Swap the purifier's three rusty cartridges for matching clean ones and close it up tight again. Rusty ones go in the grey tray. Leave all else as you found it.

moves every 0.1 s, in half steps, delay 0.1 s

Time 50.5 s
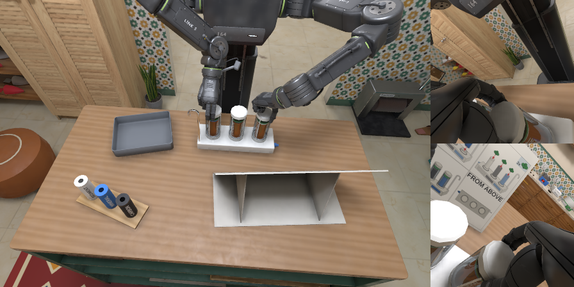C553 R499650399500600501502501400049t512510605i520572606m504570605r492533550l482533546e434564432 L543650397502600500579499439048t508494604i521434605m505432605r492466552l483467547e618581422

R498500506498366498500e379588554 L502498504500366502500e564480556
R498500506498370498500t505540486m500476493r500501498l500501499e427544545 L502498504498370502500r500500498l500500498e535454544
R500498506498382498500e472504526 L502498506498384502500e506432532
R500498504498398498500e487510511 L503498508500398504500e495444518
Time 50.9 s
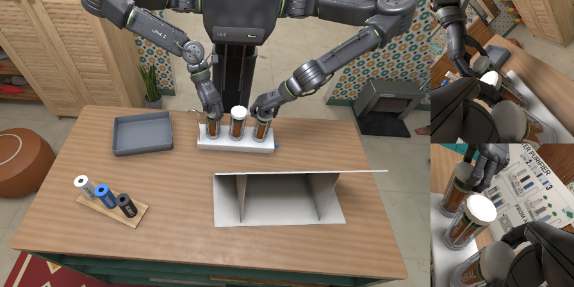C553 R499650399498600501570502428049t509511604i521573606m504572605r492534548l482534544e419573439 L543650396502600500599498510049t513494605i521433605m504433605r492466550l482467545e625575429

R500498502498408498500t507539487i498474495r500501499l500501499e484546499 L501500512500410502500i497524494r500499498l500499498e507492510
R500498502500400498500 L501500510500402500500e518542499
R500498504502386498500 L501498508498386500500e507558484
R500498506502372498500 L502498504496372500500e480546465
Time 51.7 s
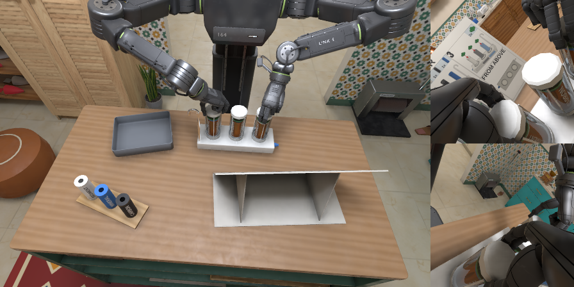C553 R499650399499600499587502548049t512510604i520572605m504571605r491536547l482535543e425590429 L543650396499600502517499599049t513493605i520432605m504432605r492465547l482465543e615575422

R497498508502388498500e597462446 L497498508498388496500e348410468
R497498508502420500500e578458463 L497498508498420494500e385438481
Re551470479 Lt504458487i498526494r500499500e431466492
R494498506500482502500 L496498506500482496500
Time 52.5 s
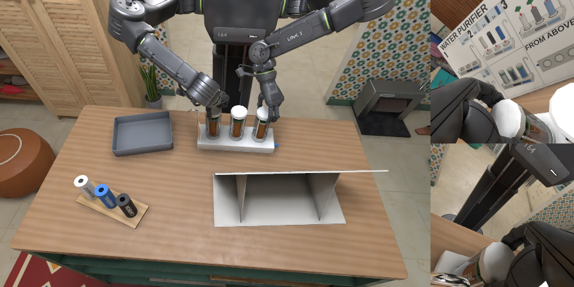C553 R500650399500600499542501591049t512509604i519571605m504569605r491536547l482535543e438583422 L544650396499600500455500589048t514493605i520431605m503432605r491464547l482465542e595563418

R494498506502506500500t501505500i500498500m500498500 L494498506500508498500t500495500i500503500m500503500e490486505
R494498506500518500500t500499500i500501500m500501500 L494498506500520498500t500501500i500499500m500499500e495476510
R494498506500534500500t501499500i500502500m500502500 L496498506500536498500t500502500i500499500
R496498504500560500500t502499500i500503500m500502500 L496498506500560498500t501503500m500500499
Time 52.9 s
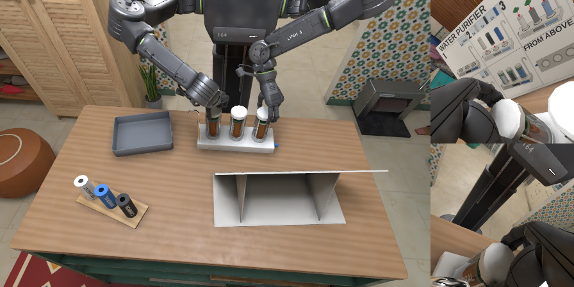C553 R500650399500600500547500588053t509506604i520572606m504571605r491536547l482535543e437583423 L543650397499600500461500592053t514493605i520428605m503428606r491464547l482465542e595560419

R496498504500584500500t502499500i500503500m500502500e446492534 L498498504500584498500t501503500i500499500m500500499e583520519
R498498502500604500500t502493499i500507500m500507500r500499502l500499502e429496547 L498498504500606498500t500507499i500495500m501496500r500501502l500501502e628560526
R500498502500618498500t502494500m501509500r500499503 L500498504500620500500t499505500i500493500m502494500r500501503l500502504e657596538
R502498502500626498500t501497500i500503500m502508500r500498506l501498505 L504500502498626500500t498502500r500503504l500501503e652600550
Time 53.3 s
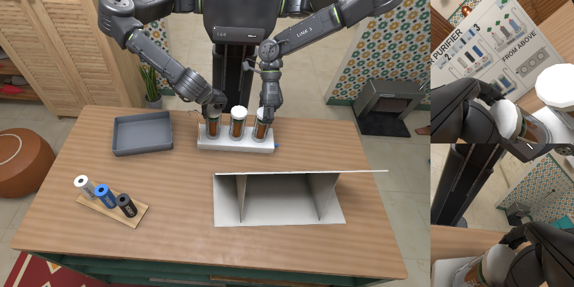C553 R499650400499600500582501558062t512502604i520577606m504576606r491535548l481535544e426582430 L542650397499600501507499600062t514498604i520424605m503424605r491465548l482466543e612567423

R500498502500628498500t501501501i500499500m501501500r500500504l500499502e446464556 L508500499498628500500i500499500m502497500r500501505l501501505e620586554
R500496502500622498500i500497500m501497500r500500503l501498503e463456547 L508500497496622500500t499498500i500503500m501501500e581556547
R502496502498614496500t500502500m500495500r500500502l501499502 L504500500498616502500i500504500m500504500r500500503e544522531
R502496502498602496500e535396518 L502498498498602502500e519508515
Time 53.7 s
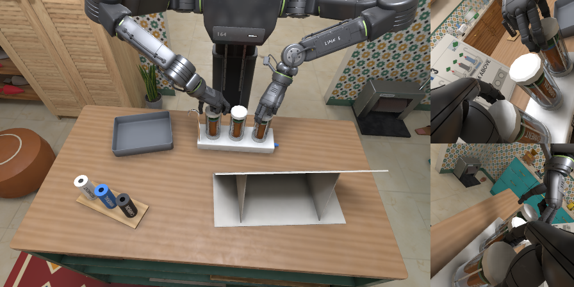C553 R499650399498600500599502490064t513501605i520577606m505579606r491534552l482533547e420574437 L543650398501600502570498572065t513499604i520422605m505421605r491466553l482467548e628578430

R500496506500586496500r500500502e543408509 L500496496496588504500t500499500m500502500r500500502l500500501e510520505
R503496508502572498500r500500502l500500501 L500496496496576504500l500500501e510542497
R503498508502566498500l500500501 L500498498498568504500
R502498502500576500500 L500500500500576502500
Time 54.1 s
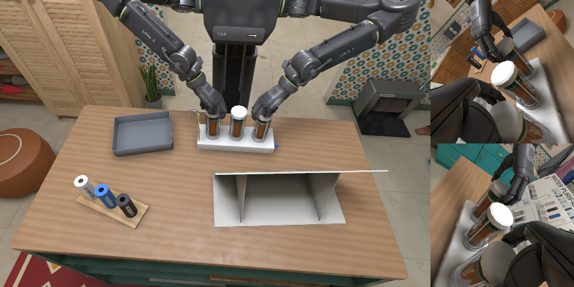C553 R499650400499600501583502444062t513502604i520576606m505576606r491534555l482532549e424564439 L543650397500600500596500529061t513498604i520424605m505424605r491466555l482467550e630582431

R498498498498596500500 L498500502500596500500
R498496498496616500500e512546465 L498498502500616500500
R500496498496626498500 L498498502500626502500
R502496500496630498500e580502439 L498498502502630502500e424522441
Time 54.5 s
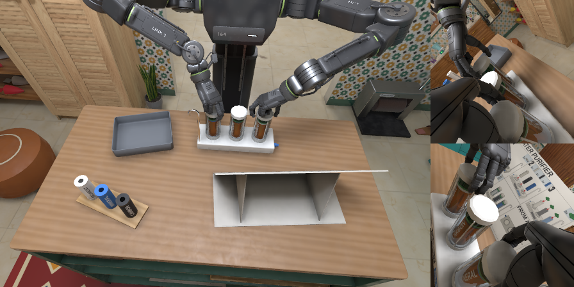C553 R499650400499600502542502409062t513502604i520576606m505577606r491534555l482532550e424573434 L543650397501600500597499476061t513498604i520424605m505424605r491466555l482467550e625590425

R502498502498630500500e620458438 L498498504502630502500e408502440
R502498502498624502500e647424450 L498498504500626500500e402474442
R500498502498614504500e654414470 L498498504500614500500e395444451
R500498502498588504500e625432486 L500498502500588498500e406430466
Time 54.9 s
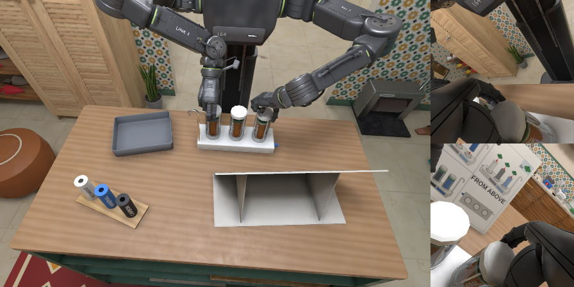C553 R499650399501600501472502404061t513502604i520576606m505576606r491534555l482532550e444564426 L543650397499600500557500418061t513498604i520424605m505424605r491466555l482467550e611588416

R498496502498554502500 L502496502500552498500
hold
L500498502
L500500502498502498500
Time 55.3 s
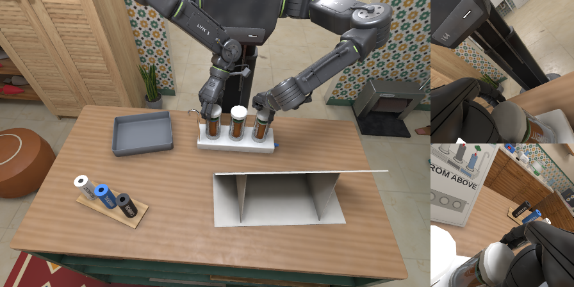C553 R499650399501600500444500417061t513502604i520576606m505576606r491534555l482532550e453559426 L543650397500600501529501404062t513498604i520424605m505424605r491466555l482467550e603581414

R500500502
L500500502
Rt500504501i500499500m500497500 Lt499497500i500503500m500503500
Rt500506501i500496500m500495500e508494501 Lt500494500i500505500m500505500
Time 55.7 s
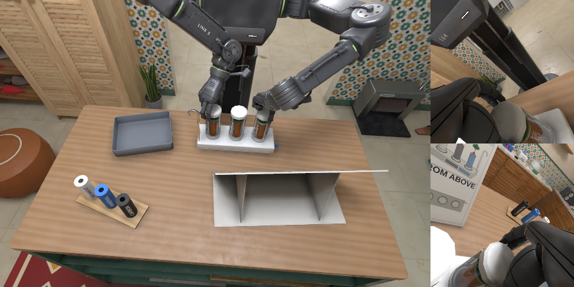C553 R499650399500600500444500417061t513503604i520576606m505576606r491534555l482532550e454559426 L543650397500600500529500404061t513498604i519424605m505424605r491466555l482467550e603581414

Rt500505500 Li500505500m500505500
R500498502500498500500i500496500m500495500e510486505 L500498502500498500500t499500500i500505500m500505500
R498498502t500497500i500496500m500495500e506494504 Lt500501500i500505500m500505500
Rt500497500m500500499 Li500505500m500505500
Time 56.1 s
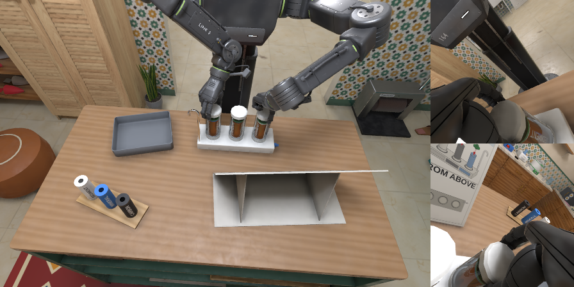C553 R499650399500600500444500417054t513505605i520572606m505571606r491534555l482532550e455557426 L543650397500600500529500404054t513497604i520430605m505430605r491466555l482467550e603581414

R498498504500494500500t500507500i500499500m500497499 L498498502500494500500t500493500i500502500m500502499
R500498504500472500500t501521498i500493500m500491498r500500498l500501499 L500498502500472500500t501479499i500507500m500507499r500500498l500500498e514494507
R500498502500444500500t502532494i499487499m500485497l501500498 L500498502500444500500t502468495i499513498m500512497l501500498
R500498502500410500500t502532493i499484498m500484496r500500497e421510521 L500498504500410500500t502466494i499516498m500515497r500500497
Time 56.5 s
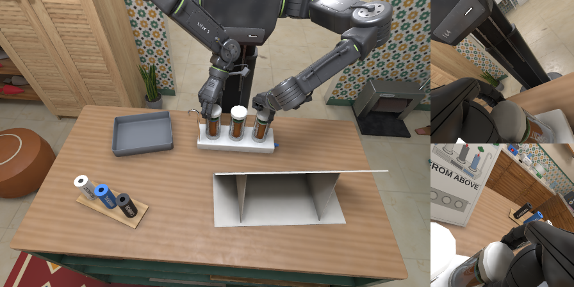C553 R499650399500600501456501410050t512508605i520571606m505570605r491534554l482533549e453557427 L543650397500600500541500409050t512494604i520431605m505431605r492466554l482467549e606580415

R500498504500386500500t502532493i499483498m500483496l501500498e372546528 L498498504500386500500t503466493i498517497m499517496l501499498e589518544
R500498504500370500500r500500498l500500498e338584539 L498498504500370500500r500500498
R500498504500366498500t503532493r500500498l500500498e335608549 L500498502500364502500t505466493r500500498l500500498
R498498504500364498500r500500498l500500498e363592555 L500498502500362502500m500516496r500500498l500500498e574484559
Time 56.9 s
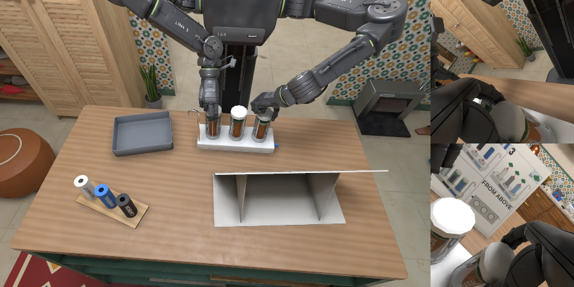C553 R499650399499600501522502402049t511509605i520571605m505570605r492534552l482533546e430567433 L543650397502600500590498456049t512494605i520432605m505432605r492466552l482466547e620580423

R498498504500368498500e403570550 L502498502498366502500e553472551
R500498506500382498500t504531493i498482498m500482496r500500498l500501498 L502498504498380502500r500500498l500500498
R500498504500398496500e477512518 L502498504498398504500e489424523
R500498502500412496500e484526505 L501498508500412504500e485440513
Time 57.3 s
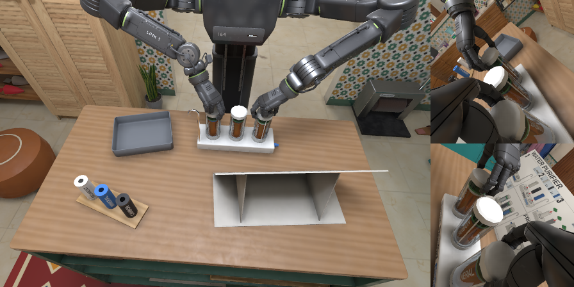C553 R499650399498600501575502434049t511510605i520572605m505571605r492534550l482533544e419574439 L543650396502600500598498518049t513493605i520431605m505431605r492466550l482467545e626576429

R500498502500410498500r500501498l500501499e482564495 L501500510502412502500t502467493r500499498l500499499e506504506
R500498504500396498500 L501500508500396500500e522558495
R502498506502380498500 L500498504498378500500
R503496508504368498500 L502496502494364500500t509469493i498519497m500520495r500499499l500499499
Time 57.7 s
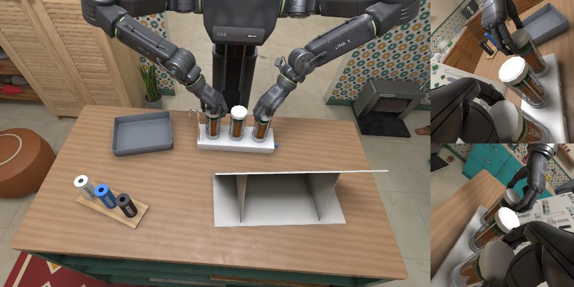C553 R499650399498600499600502491049t514510605i519573605m505571605r492535548l482534543e416585438 L543650397501600502570498572049t509491604i520430605m505428605r492465548l482466543e626575430

R501496508504362498500e560552438 L500496502494360500500e428514439
R501496508504360498500e580528433 L498498504496360500500e385468431
R501496508504364498500e594494432 L498498504498366500500e354424441
R501496508502376500500e600464439 L498498506498378498500e341404460
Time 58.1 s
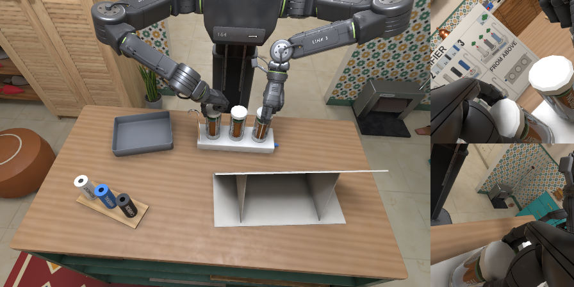C553 R499650399500600499577500564049t512510605i519572606m504571605r492535548l482534543e427591428 L543650397498600502498498600049t514491605i520429605m505429605r492465547l482465543e612573421

R499496508502402500500e591448454 L498496506496402496500e360414479
R498496506500440502500e560458474 L498496506498438496500t502470493r500499500
L498496506498470496500
hold
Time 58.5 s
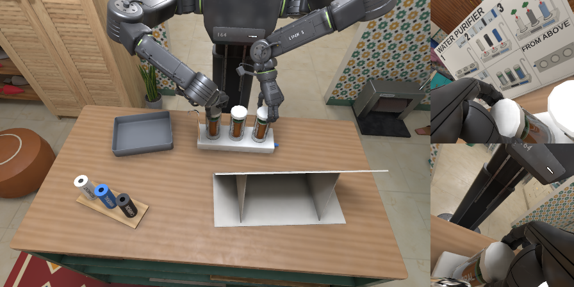C553 R500650399500600500543500590049t511509605i519571606m504570605r492535548l482534543e438584422 L543650397498600500457499590049t515491605i520429605m505429605r492464547l482465543e596562418

L498498504
hold
Rt503525495i500486498m500486497r500501500l500501500 Lt500476496i499517498m500516497
R496498506500504500500t501510499i500495500m500494499l500501500 L498498506500502498500t500490499i500506500m500506499e492490503
R496498506500506500500t500499500i500501500m500501500r500499500l500499500 L498498504500506498500t500501500i500499500m500499500e488486505
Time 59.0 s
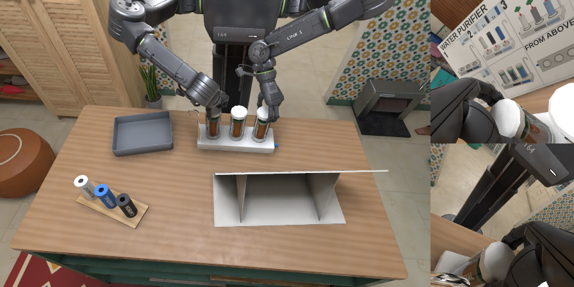C553 R500650399500600500542500591049t511509605i519571605m504570605r492535548l482535543e438584422 L543650397499600500455499590049t515491605i520429605m505429605r492464547l482465543e595562418

R496496506500518500500t500499500r500499500l500499500 L498498504498518498500t500501500m500499500e491474511
R496498504500532500500t501499500i500502500m500502500 L498498504498534498500t500502500i499499500m500499500
R498498504500558500500t501499500i500502500m500502500e463496520 L498498504500558498500t500502500i500499500m500499500
R500498504500582500500t501495500i500505500m500505500r500500501l500500501 L498498504500580500500t499505500i500496500m500496500r500500501l500500501e581518519
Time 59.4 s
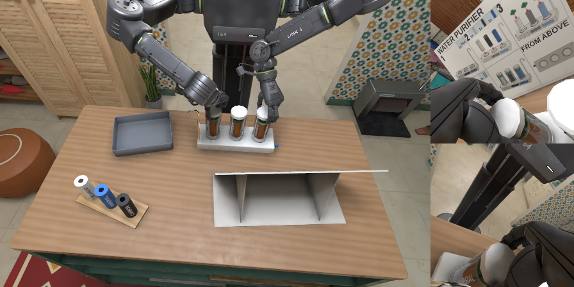C553 R499650399500600499552500585054t510506604i519573606m504573605r492534548l481534543e435583424 L543650397500600500466500594054t515493605i520426605m504426605r492464547l482465543e596558420

R502498504500602500500t502494500i500505500m501506500r500500503l501499503e433494544 L498498502500602500500t499506500i500494500m501494500r500502503l500501503e626558524
R500498502500616500500t501496500i500502500m501504500 L500498502500616500500t498504500m501494500r500503503e657592534
R502498502500626498500t501499500i501499500m501500500r500500505l501499505 L504500502500626500500t498501500i500499500m501498500r500503504l501502504e655612546
R502496502500628498500t500501500e446464556 L506500500498628502500i500503500m500502500r500501505l500501502e630600554
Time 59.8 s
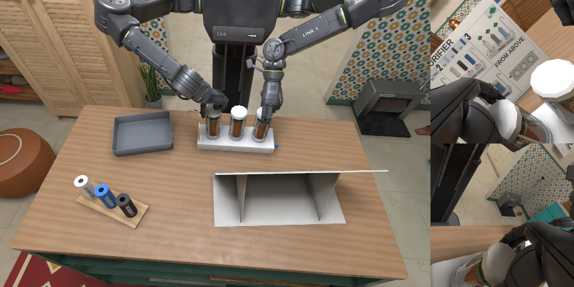C553 R499650399498600499590502543064t512501604i519577606m505578605r492534550l482533546e424580432 L543649397501600502523498597066t514499605i520420605m505420605r492466550l481466545e617570425

R502496504500622496500r500500504e461458549 L506500500498622502500m500504500e587564546
R502496504500614496500r500500502 L502498500498614504500l500500501
R502496504500600496500l500500501e539390517 L500496498498600504500l501501502e517500517
R502496504500582496500r500500501l500500501e569380508 L498494496498582504500r500500501e510510505
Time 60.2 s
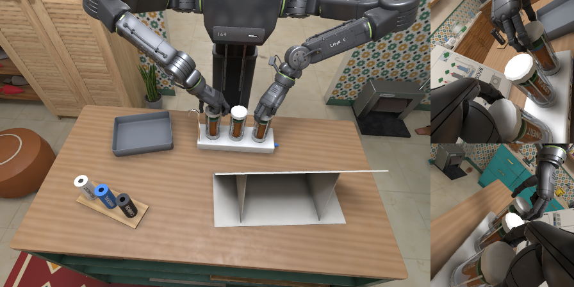C553 R499650399498600500599502483062t512502604i520576606m505577605r492534555l482533549e420574437 L543650398502600502575498566062t513498605i520423605m505423605r492467554l481467547e627577431

R500496506500566498500 L500496496498566504500l500500501e512536499
R503498508502556498500 L500498498500558504500l500500501
R502498504500554498500 L500498502500556502500
R498498502500570500500 L498498502500570500500
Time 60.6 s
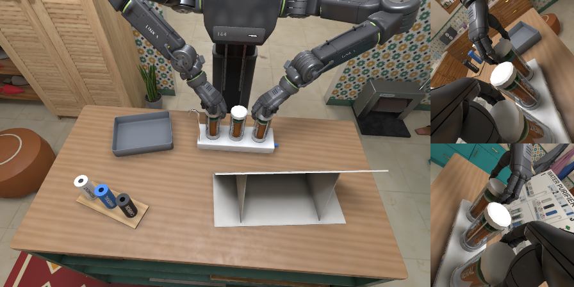C553 R500650400499600501581501441062t512502604i520576606m505577605r492534555l482533550e425563439 L544649397500600500597500526062t513498605i520423605m505424605r492467555l482467549e629582431

R496498498498594500500e485560479 L496498502500592500500l500500501
R498498498498614500500 L498500502500612500500
R502496498496624498500e551526449 L498498502500624502500
R504496500496628500500e580506439 L500498502500630502500e424526441
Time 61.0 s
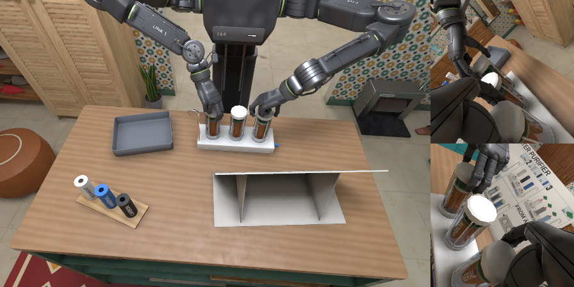C553 R499650400499600502541502409062t512502604i520576606m505577605r492534555l482533550e425571434 L543650397502600500597499475062t513498605i520423605m505424605r492467555l482468550e625589425

R504498502498628500500e618466440 L498498502502632502500e410504438
R502498504498622502500e641436453 L498498502502624502500e402476442
R500498504498612502500e649422472 L498498504502612500500e395442453
R498498504498584504500e619438488 L500498502500584500500e410432468
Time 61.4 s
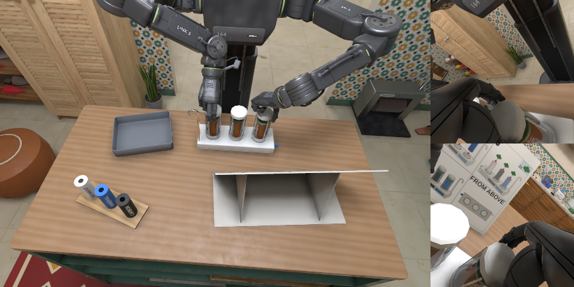C553 R500650399501600501471501404062t512502604i520576606m505577605r492534555l482533550e445563426 L543650397500600501556501417062t513498605i520423605m505424605r492467555l482468550e610587416

R498498504498550502500 L500498502498548498500
R498498502500522502500 L500498500498520498500
R498498502
hold
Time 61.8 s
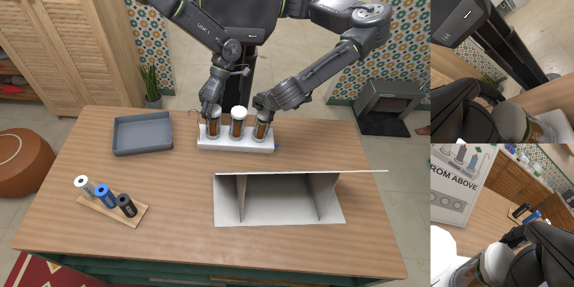C553 R499649399500600500445500417062t512502604i520576606m505577605r492534555l482533550e454559426 L543649397500600500530501405062t513498605i520423605m505424605r492467555l482468550e603581414

hold
Rt500503500i500498500m500497500e508492501 Lt500497500i500504500m500503500
Rt500505500i500496500m500495500 Lt500495500i500505500m500505500
Re510488503 Li500505500
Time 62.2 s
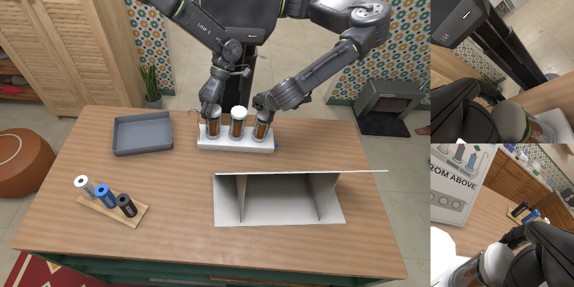C553 R500649399500600500445500417060t512503604i520575606m505575605r492534555l482533550e455558426 L543649397500600500530500404059t513497605i520425605m505425606r492467555l482468550e603580414

Rt500505500i500496500m500495500 Lt500496500i500505500m500505500
R498500502500498500500t500505500i500496500m500495500 L500498504500498500500t500501500i500505500m500505500
R498500502500494500500t500501500i500501500m500499500 L498498504500494500500i501500500m500505500
R498500502500472500500t501512500i499496500m500495499r500500499l500500499 L500498502500472500500t501488500i500505500m500505499l500500499
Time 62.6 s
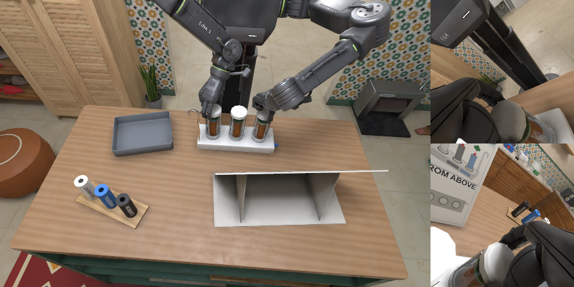C553 R499649399500600500445500416053t512506604i520572606m505571606r492534555l482533550e455557427 L543649397500600500530500405053t512496604i520430605m505430606r492467555l482468550e603580414

R500500502500444500500t502525496i499489499m500489497r500500497l500500498 L500498502500444500500t502474497i499510499m500509498r500500498l501500498e535496516
R500498502500410500500t502533493i499484498m500485496l501500498e421510521 L500498502500410500500t503464493i498516498m499513496
R500498504500386500500l501500498e372546528 L500498502500386500500t503467493m499514496r500500497l501499498e589514544
R500498504500370498500t502533492i499484498m500483496r500500498l501501498e338584539 L500498504500370500500t504466493i499517498m500516496l501500498
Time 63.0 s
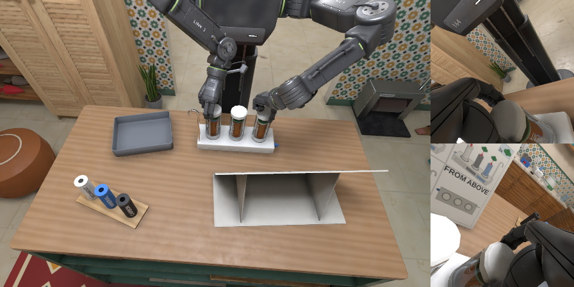C553 R499650399500600501476501403050t512508605i520571605m505570605r492534553l482533548e444558429 L543650396501600500560500420050t512493605i520431605m505431605r492467554l483468548e612580418

R500498504500366498500r500500498l500500498e333606549 L500498504500364500500r500500498e594508560
R498498504498366498500r500500498l500500498e363594555 L500498504500362502500r500500498l500500498
R498498504498368498500r500500498l500500498e403572548 L500498504498366502500r500500498l500500498e552468553
R498498504498380498500e446534536 L500498504498380504500
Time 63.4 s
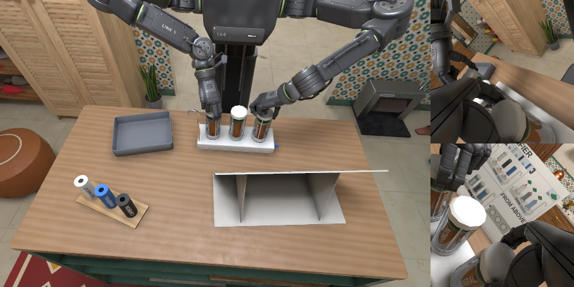C553 R499649399499600502540502409049t512509605i520571605m505571605r492534551l482533546e425570435 L543650396502600500596498474049t511493605i521431605m506431605r492467551l483467546e623579425

R500498502498396496500i498482498r500500498l500501498e475514518 L500498506498396504500i498517497m499516496r500500498l500500498e490422525
R502498500500410496500e484530505 L501498508500410502500e485440513
R500498500500408498500e486566493 L499500510502408500500e506504504
R500498502500394498500r499501499l500501499 L499500508500394500500e520556493
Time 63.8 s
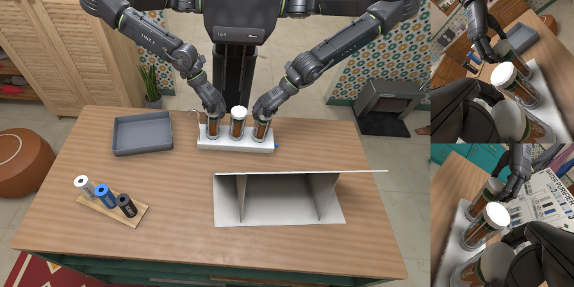C553 R499649399499600500590501455049t512510604i520572605m505571605r492534549l482534544e417578439 L543649396501600501591499542049t510493605i520431605m505430605r492467549l482467544e624569431

R502498504502378498500 L500498504498376502500t508467493m500517496r499499499l500499499e502564476
R502498506502366498500 L500496502494364502500t511468493
R502498506502362496500e562548438 L498496502494360502500e426508439
R502498506502360498500t500531492r500501499e580528433 L496496504496360500500e381460434
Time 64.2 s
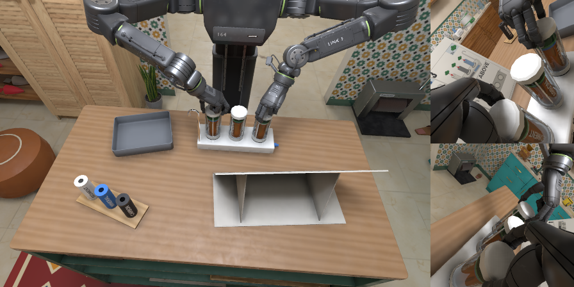C553 R499649399498600499598502521049t513510605i520572605m505571605r491535548l482535543e420590433 L544649396500600502544498590049t511491605i521430605m505429605r491466548l482466543e622577426

R502498506504366498500e594494432 L496496504498368500500i498519498r500499499l500499500e350422444
R500498506504378500500e600464439 L496496504498378498500e337402462
R500496506502406500500e589448454 L496496504496406496500e362416481
R500496506502444500500 L496496504496442496500
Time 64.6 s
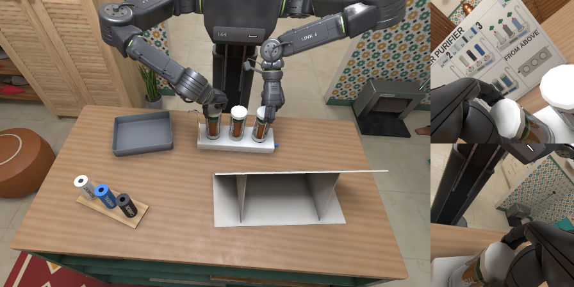C553 R499649399500600499558500581049t512509604i520571605m505570605r491536547l482535543e435586424 L544649397499600501473498596049t512491605i520429605m505430605r491465547l482465543e599564419

R500498504500474502500
hold
hold
R498498504
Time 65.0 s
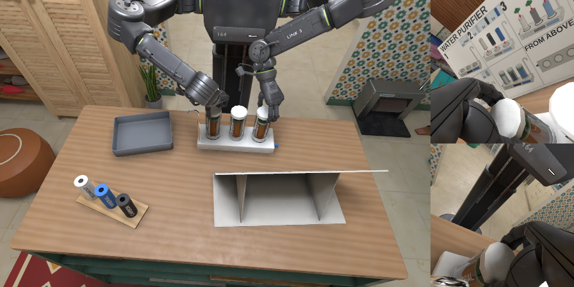C553 R500649399500600499543500590049t512508604i520570605m505570605r491536547l482535543e438584422 L544649397500600500456500590049t513491605i520429606m505430605r491465547l482465543e594561418

Rt501525496i499488499m500488498 Lt503476496i498515498m500514497r500499500
R498498504500502500500t500509500i500496500m500496500 L496498502500502500500t501492500i499505500m500505500e492490503
R498498504500506500500t500499500i500501500m500501500 L496498502500506500500t500501500i500499500m500499500r500501500e492486507
R498498504500518500500t500499500i500501500m500501500e490496505 L496498502500520500500t500501500i501499500m500499500r500501500e503486510
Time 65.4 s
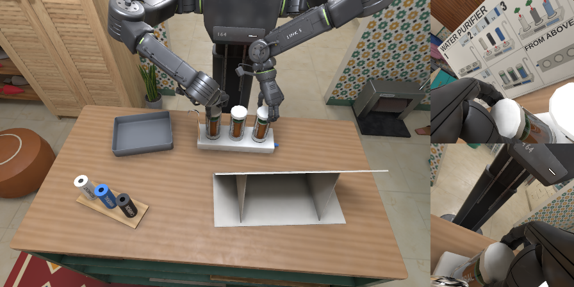C553 R500649399500600499544501590052t512507604i520571606m505571605r491536547l482535543e438584422 L543649397499600500457499590052t513493605i520428606m504429606r492465547l482465543e594560419

R498498504502534500500t500499500i500502500m500502500 L498498502500536500500t500501500i501498500m500498500
R498498502500560498500t501499500i500503500m500502500 L498498502500560500500t501502500i500498500m500498500
R498498502500582498500t501495500i500506500m500505500r500499501l500500501e446488534 L498498504500582500500t501507500i500495500m501495500r500500501l500500501e578514521
R500498502500604500500t501495500m500506500r500499504l501498502e431494545 L500498504500604500500t500506500i500495500m501494500r500501502l500501503e620552526
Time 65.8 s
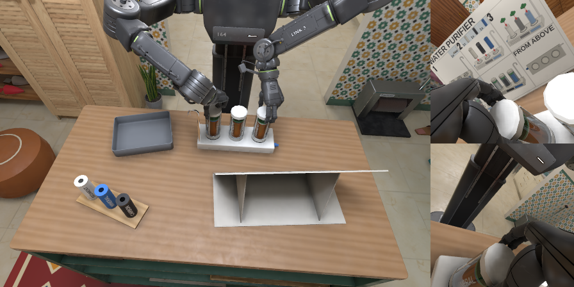C553 R499649399500600500567500574058t512504604i520575606m505574605r491535547l482535543e432583426 L543649397500600501484499599058t514495605i520425606m504425606r492466548l482465543e600559421

R500498502500616500500t501497500i500502500m501504500r500499503l500498504 L500498504500618500500t499503500i500498500m501497500r500501505e649588534
R502498502500624500500t501500500i500499500m501501500r500499506l500499503 L504500502498626500500i500501500m500501500l501501504e653610546
R502498502500626498500m500498500l500500502e448462556 L506500500498626502500e628602552
R500498502498622498500t500501500l500500501e463456549 L506500500498620502500t500499500r500500502l500501503e593578546
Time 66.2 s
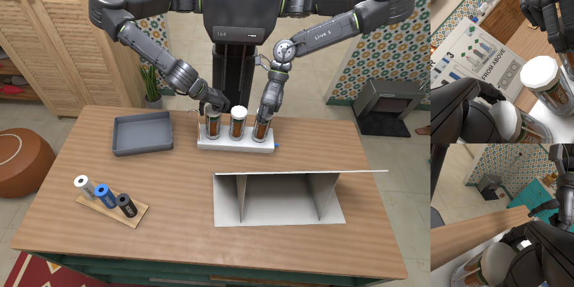C553 R499649399498600500599502515063t513501604i520576606m505577605r492534553l482533547e422578434 L543649397501600502550498586063t513499605i520423606m505423606r492467552l482467547e623574427

R500496502498614496500t500501500m500499500r500500502l500500501 L504498500498614504500r500500502l500501502
R502496502498598496500l500500501 L500496500498600504500e523516517
R502496504500580496500l501500501e565382508 L498496498498582504500l500500501
R501496508502566498500l501500501e538436506 L500496498498568504500r500500501e504524496
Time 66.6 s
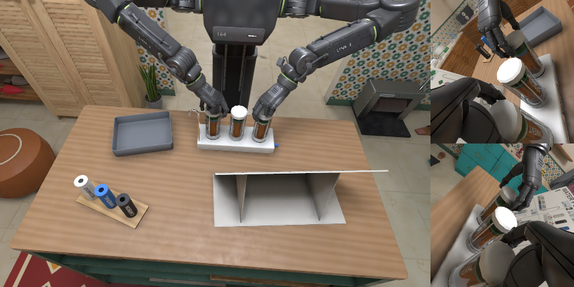C553 R499649399499600500590501457061t513502604i520576606m505576605r492534555l482533548e425563438 L543649397501600501590499543062t513498605i520423606m505424606r492467554l482467549e629578432

R501498508502558498500l500500501e494506502 L500498498500560504500
R500500504500562500500l500500502e468548498 L498498500500562502500
R498498500498580500500 L496498502500582500500
R498498498498604500500 L498498502500604500500
